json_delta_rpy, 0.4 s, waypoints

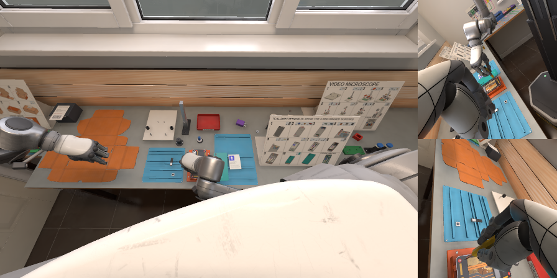R 368 -12 133, 5 -2 -100, 82 57 3, 4, tips 17 38 134, 26 59 135, 8 58 135, -11 38 70. L 451 300 273, -6 -16 -98, 31 94 -17, 0, tips 23 -48 87, 19 -52 135, 6 -47 80, -11 -44 71. Base. Head -18 60. Camera 118 -19 829, 47 -16 -87, -31 -95 0

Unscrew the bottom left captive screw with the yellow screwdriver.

{"right": {"position": {"x": -1.1, "y": 0.7, "z": -5.3}, "rotation": {"roll": 0.0, "pitch": -0.3, "yaw": -17.4}, "grip": 0.00, "thumb": {"thumb_x": 3.0, "thumb_y": 17.1, "thumb_z": -5.0}, "index": {"index_x": -2.5, "index_y": -9.2, "index_z": -3.6}, "middle": {"middle_x": -1.3, "middle_y": -10.1, "middle_z": -5.1}, "ring": {"ring_x": 0.0, "ring_y": 0.0, "ring_z": 0.1}}, "left": {"position": {"x": -0.1, "y": 0.7, "z": -0.1}, "thumb": {"thumb_x": 0.5, "thumb_y": 0.0, "thumb_z": 0.0}, "index": {"index_x": -0.5, "index_y": -0.2, "index_z": 0.1}, "middle": {"middle_x": 0.0, "middle_y": 0.0, "middle_z": -0.1}, "ring": {"ring_x": 0.0, "ring_y": 0.0, "ring_z": -0.1}}, "base": {"forward": -0.3, "left": 0.1, "turn_left": 0.0}, "head": {"pan": 0.1, "tilt": 0.0}}
